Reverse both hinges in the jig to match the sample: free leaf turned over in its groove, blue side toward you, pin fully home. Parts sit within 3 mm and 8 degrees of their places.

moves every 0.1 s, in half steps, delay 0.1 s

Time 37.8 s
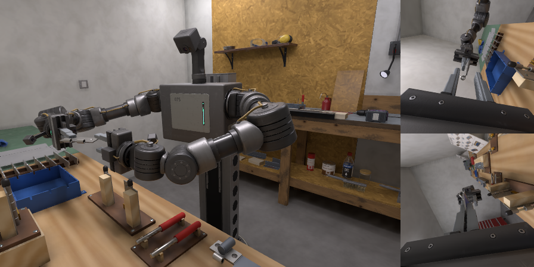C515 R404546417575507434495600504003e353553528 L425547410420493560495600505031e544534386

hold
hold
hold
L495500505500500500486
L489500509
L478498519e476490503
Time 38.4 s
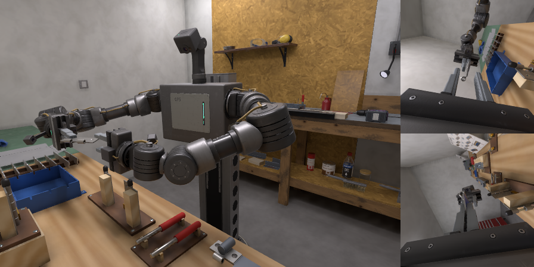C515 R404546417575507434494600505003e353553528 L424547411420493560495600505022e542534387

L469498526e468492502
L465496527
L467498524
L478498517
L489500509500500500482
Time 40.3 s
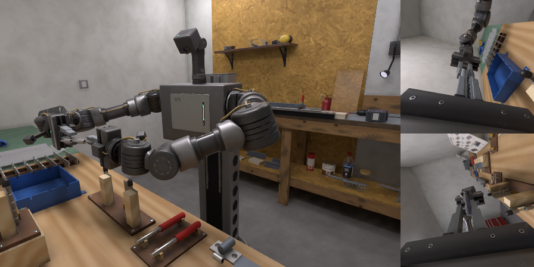C515 R404546417575507434494600504019e353553528 L416546418420493560495600505002e534533388

R487500512
R477500525498500502500 L498500502501498496500
R467500538497496506500 L497504506503496490500
R466504547492490519500 L493508511509490475500
R478510547486482536500 L490516517515482458500
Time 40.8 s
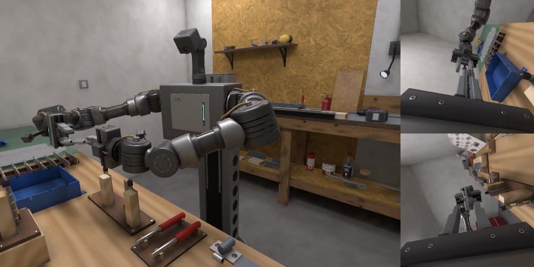C515 R397546424576510436488599501031e351550534 L415548419418499557504600508002e535530388

R496520545480474553500 L489522522519476441500
R513526537476466564500 L489528528524472432500e489416511
R520530532471462572500 L490532530525470426500e471404522
R520532530471462574500 L490532532524468422500
R518534532471462574500 L492532531526468422500
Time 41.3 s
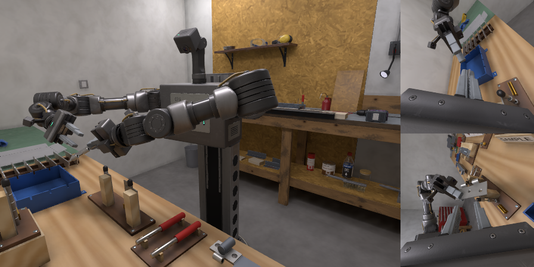C515 R399553434577542453441574470031e350531533 L412555426418541539555576536002e530509392

R516532530471462574500 L492528535526468422500
R516532528471462574500e509430493 L494530535526468422500
R513530527473464570500e512434497 L496528533525468426500
R511526523476468564500 L502532528522472433500
R508520517480474551500 L505538522519476445500
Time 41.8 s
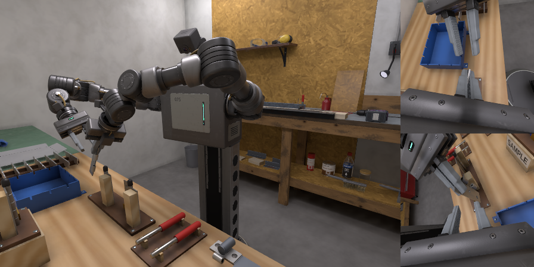C515 R403561441553574459427517434031e352514531 L410563434449579535573518566002e509494405

R505512511486482536500 L507544509513484462500
R504506503494492519500 L509548495508492481500e475514507
R504504499499498506500 L511542491503496492500e492514497
L509530491
R500500502 L503516496
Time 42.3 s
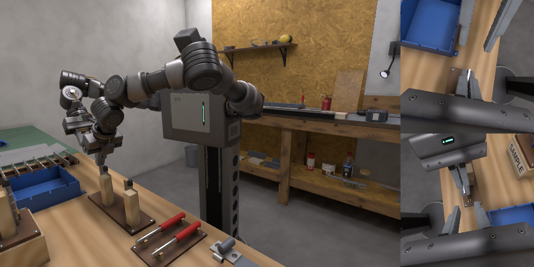C515 R404563442543580458431500428031e353511531 L413574434462585536569499573002e502498407

hold
hold
hold
hold
R504504498 L502502500
R505508495 L502504500
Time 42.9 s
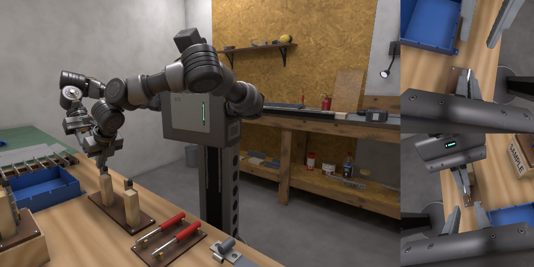C515 R404564442544580458431500428031e353511531 L413575434462585536569500573002e502498407

R511518491 L502508500
R515524488 L502514500
R516528486 L500520500
R516528484 L500522498
R514526486 L502522500
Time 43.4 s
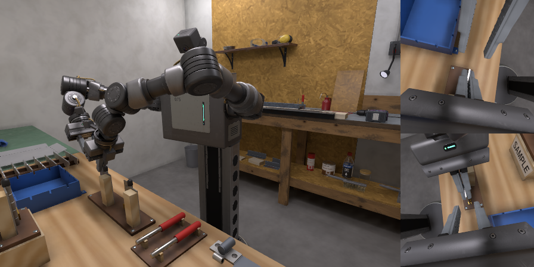C515 R407570439544580458431500428031e354514526 L413579434462585536569500573002e502501406

R509518491 L502516500
R505508495 L500508500
L500502500500500500530
hold
hold
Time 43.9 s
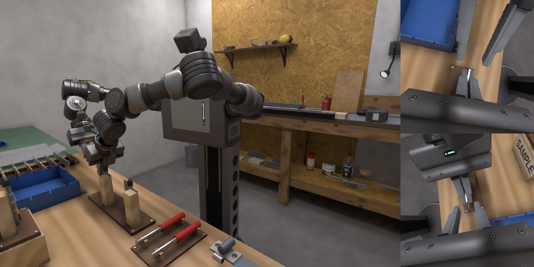C515 R409572438544580458431500428031e354515524 L413582434462585536569500573002e501503406

hold
hold
hold
hold
hold
